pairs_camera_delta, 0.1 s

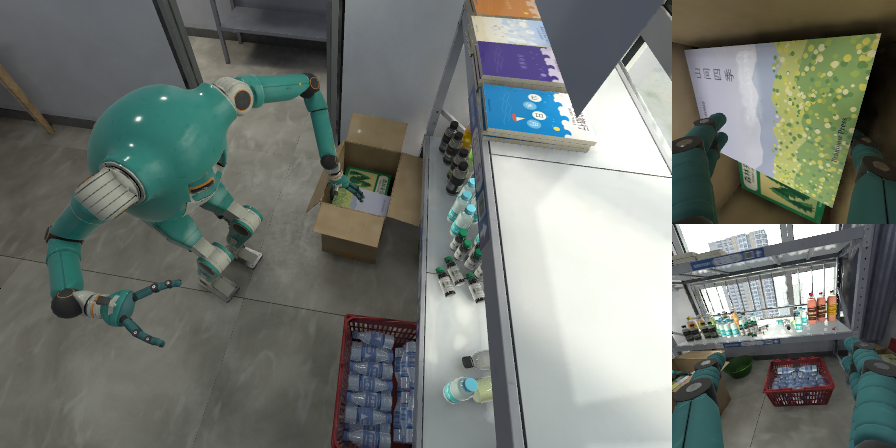R -423 219 838, 99 10 4, -7 87 -49, 126, tips 0 -75 146, 12 74 147, -12 74 147. L 53 -120 1558, 34 59 73, -90 -3 44, 126, tips 0 78 144, 12 -71 147, -12 -72 147. Base. Camera 1592, 2 -56 -83

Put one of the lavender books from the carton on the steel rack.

R: position x=+0 y=+0 z=+0 | L: position x=+14 y=-17 z=-35 rotation rx=-2.2 ry=+6.1 rz=-4.2 grip=-10 thumb thumb_x=+0 thumb_y=-35 thumb_z=+7 index index_x=+0 index_y=+0 index_z=+0 middle middle_x=+0 middle_y=+1 middle_z=+0 | base forward=+0 left=+0 turn_left=+0.0
